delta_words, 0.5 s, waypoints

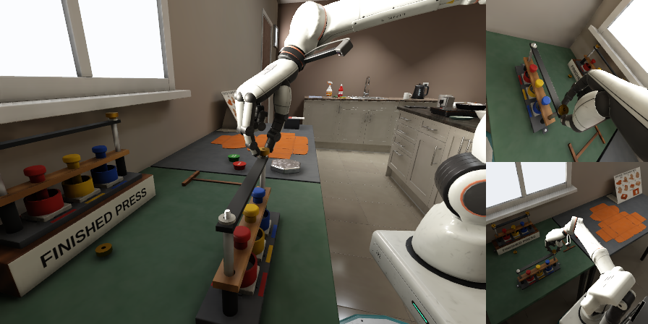R 46 143 525, 0 100 0, -90 0 -44, 9, tips 13 46 177, 29 88 177, 9 63 99, -14 59 88, -31 58 80. Base. Camera 337, 0 33 95, 100 0 0

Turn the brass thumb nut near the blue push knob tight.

R down 1 tipaway 0 open 8t511494499i492507500m500500499r500500500l500500500
